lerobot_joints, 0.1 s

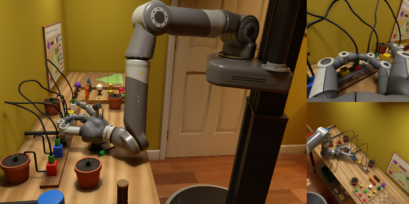R joints -38 80 12 93 89 -122 119, 646 317 85, 98 -16 7, -16 -99 0, 0, tips 0 -13 160, 30 95 176, 0 8 163, -30 96 176. Torso joints 832. Camera 190 1060 481, 17 -92 -35, -98 -20 6
{"j1.pos": -38.3, "j2.pos": 80.2, "j3.pos": 11.9, "j4.pos": 93.4, "j5.pos": 89.4, "j6.pos": -121.5, "j7.pos": 119.3, "grip.pos": 0, "thumb_x.pos": 0.0, "thumb_y.pos": -12.6, "thumb_z.pos": 159.9, "index_x.pos": 30.3, "index_y.pos": 95.0, "index_z.pos": 175.8, "middle_x.pos": 0.0, "middle_y.pos": 7.9, "middle_z.pos": 162.7, "ring_x.pos": -30.3, "ring_y.pos": 96.2, "ring_z.pos": 175.8, "t1.pos": 831.6}

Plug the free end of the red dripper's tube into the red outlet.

{"j1.pos": -38.5, "j2.pos": 80.2, "j3.pos": 12.1, "j4.pos": 93.8, "j5.pos": 89.6, "j6.pos": -121.5, "j7.pos": 119.5, "grip.pos": 1, "thumb_x.pos": 0.0, "thumb_y.pos": -21.1, "thumb_z.pos": 156.9, "index_x.pos": 30.3, "index_y.pos": 117.7, "index_z.pos": 163.0, "middle_x.pos": 0.0, "middle_y.pos": 16.4, "middle_z.pos": 157.7, "ring_x.pos": -30.3, "ring_y.pos": 119.1, "ring_z.pos": 161.5, "t1.pos": 831.6}
